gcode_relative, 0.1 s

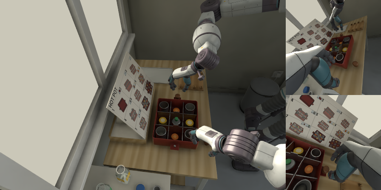R 639 67 151, 2 0 -100, 97 -25 2, 39, tips 21 28 153, 33 88 154, 9 88 154. L 514 429 161, 0 0 -100, -71 70 0, 60, tips 21 -21 153, 34 -102 155, 9 -100 155. Base. Camera 654 819 928, 18 -64 -74, -98 -18 -9

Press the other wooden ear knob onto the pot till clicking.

T1 G91 G1 X-5.8 Y-10.9 Z16.0 A-0.1 B0.3 C1.0 S42.8
T1 M100 (thumb) -0.3 -1.3 0.0
T1 M100 (index) -0.1 2.1 0.1
T1 M100 (middle) 0.0 2.4 0.0
T2 G91 G1 X-3.6 Y-9.1 Z-5.9 A-0.3 B0.3 C-3.9 S49.7
T2 M100 (thumb) 0.1 4.4 0.0
T2 M100 (index) 0.0 3.4 0.1
T2 M100 (middle) 0.0 -1.5 0.0
